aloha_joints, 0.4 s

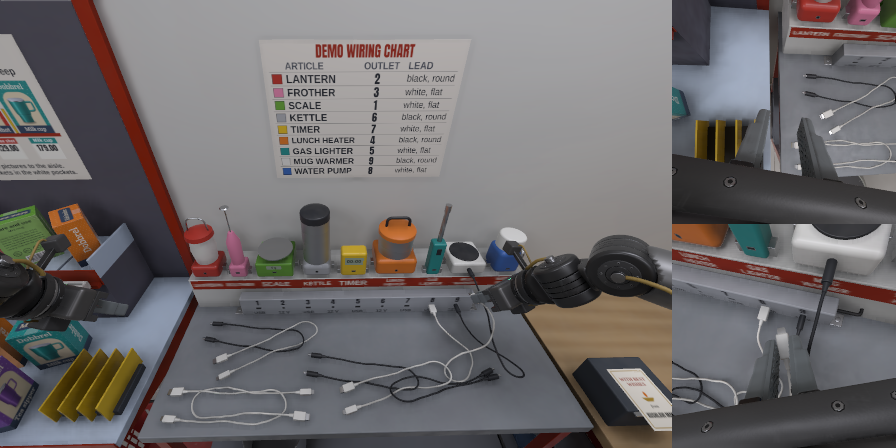R joints 75 66 -87 108 -47 -17 -82, 569 -374 152, 52 24 -82, 42 -91 0, 12. L joints 120 72 -123 125 -56 -13 -55, 504 406 247, 50 -13 -86, -25 -97 0, 30. Torso joints 843. Base. Head -3 36. Camera 137 -5 695, 81 -4 -59, -5 -100 0
[2.102, 1.248, -2.149, 2.177, -0.982, -0.228, -0.961, 0.27, 1.309, 1.156, -1.518, 1.892, -0.813, -0.290, -1.425, 0.11, 0.843, 0.000, 0.000, 0.000, -0.052, 0.628]

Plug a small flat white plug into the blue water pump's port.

[2.105, 1.248, -2.148, 2.177, -0.985, -0.226, -0.959, 0.27, 1.337, 1.217, -1.518, 1.745, -0.844, -0.348, -1.243, 0.00, 0.842, 0.000, 0.000, 0.001, -0.052, 0.628]
